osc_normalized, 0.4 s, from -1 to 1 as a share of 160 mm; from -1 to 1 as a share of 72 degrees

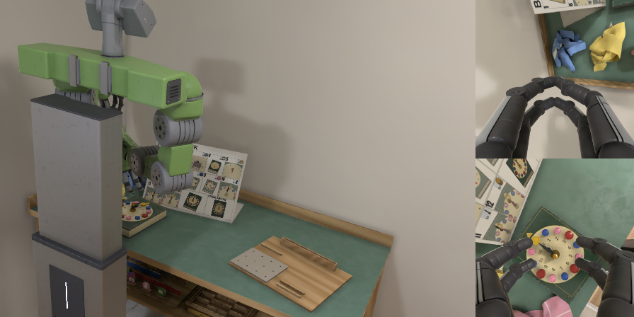R 366 165 955, 22 -34 -92, -83 -55 0, 60, tips 18 -38 139, 18 38 139, -18 38 139, -18 -38 139. L 530 426 1189, 52 0 -85, -84 17 -51, 0, tips 19 4 146, 18 -5 145, -18 -5 146, -18 4 146. Base. Camera -1028 -926 1816, 84 40 -37, 46 -88 9

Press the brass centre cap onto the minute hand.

[-0.002, -0.003, 0.229, 0.000, 0.000, 0.000, 0.05, 0.000, 0.000, 0.000, 0.000, 0.000, 0.000, 0.000, 0.000, 0.000, 0.000, 0.000, 0.000, 0.000, 0.000, 0.000, 0.000, 0.000, 0.000, 1.00, 0.000, 0.000, 0.000, 0.000, 0.000, 0.000, 0.000, 0.000, 0.000, 0.000, 0.000, 0.000, 0.000, 0.000, 0.000]
